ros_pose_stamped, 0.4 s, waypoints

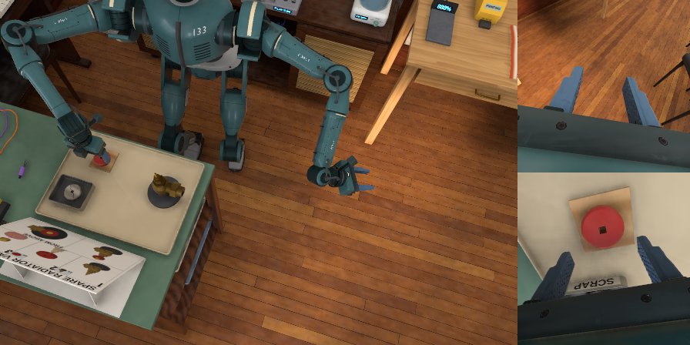R 468 -255 867, 1 0 -100, 11 99 0, 79. L 389 676 856, -27 86 -44, 95 30 0, 50. Base. Camera 984 355 2121, -40 -4 -91, -16 99 3
right_pose: {position: {x: 0.4679, y: -0.2555, z: 0.8670}, orientation: {x: 0.057, y: 0.998, z: -0.002, w: 0.004}}
right_gripper: {position: 0.0786}
left_pose: {position: {x: 0.3887, y: 0.6760, z: 0.8558}, orientation: {x: -0.502, y: -0.685, z: -0.314, w: 0.425}}
left_gripper: {position: 0.0500}
base: {forward: 0.0000, left: 0.0000, turn_left: 0.000}

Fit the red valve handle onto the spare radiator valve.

right_pose: {position: {x: 0.4569, y: -0.2495, z: 0.8659}, orientation: {x: 0.057, y: 0.998, z: -0.002, w: 0.001}}
left_pose: {position: {x: 0.3886, y: 0.6763, z: 0.8556}, orientation: {x: -0.502, y: -0.685, z: -0.314, w: 0.425}}
base: {forward: -0.0001, left: 0.0001, turn_left: 0.000}
